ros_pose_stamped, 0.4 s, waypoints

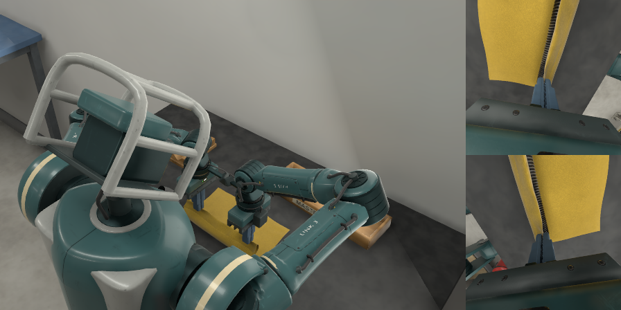R 376 -13 60, -1 1 -100, 100 -3 -1, 2. L 382 160 60, -1 1 -100, -100 4 1, 2. Base. Camera -323 -525 1050, 60 48 -64, 63 -78 1
right_pose: {position: {x: 0.3765, y: -0.0130, z: 0.0597}, orientation: {x: -0.718, y: -0.696, z: 0.002, w: 0.006}}
right_gripper: {position: 0.0017}
left_pose: {position: {x: 0.3824, y: 0.1603, z: 0.0603}, orientation: {x: 0.694, y: -0.720, z: -0.008, w: 0.001}}
left_gripper: {position: 0.0017}
base: {forward: 0.0000, left: 0.0000, turn_left: 0.000}

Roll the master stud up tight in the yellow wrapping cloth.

right_pose: {position: {x: 0.3856, y: -0.0129, z: 0.0561}, orientation: {x: -0.718, y: -0.696, z: 0.001, w: 0.005}}
right_gripper: {position: 0.0000}
left_pose: {position: {x: 0.3914, y: 0.1602, z: 0.0561}, orientation: {x: 0.695, y: -0.719, z: -0.007, w: 0.000}}
left_gripper: {position: 0.0000}
base: {forward: -0.0001, left: 0.0002, turn_left: 0.000}
